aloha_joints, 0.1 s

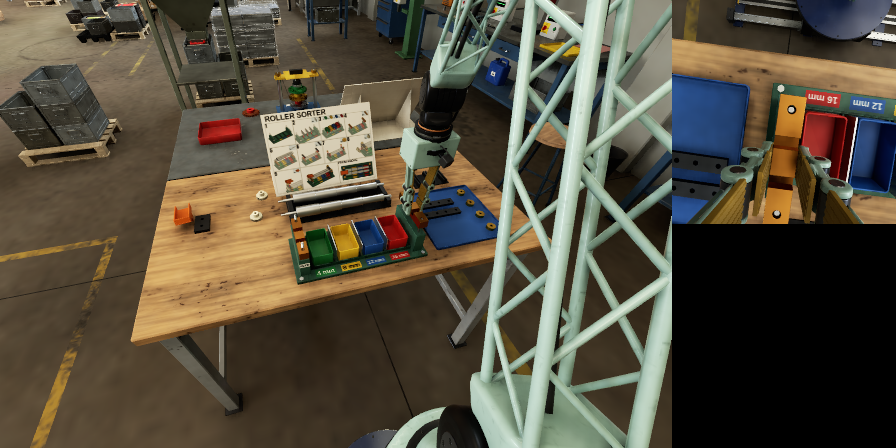R joints 19 32 118 0 30 -19, 650 -214 144, 0 0 -100, 0 100 0, 27. Torso joints 166. Base. Head -15 45. Camera 59 189 738, 68 -18 -71, -26 -97 0
[0.333, 0.550, 2.060, 0.002, 0.529, -0.333, 0.15, 0.166, 0.000, 0.000, 0.000, -0.260, 0.785]

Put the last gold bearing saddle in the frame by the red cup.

[0.333, 0.554, 2.061, 0.002, 0.524, -0.332, 0.10, 0.166, 0.000, 0.000, 0.000, -0.262, 0.785]
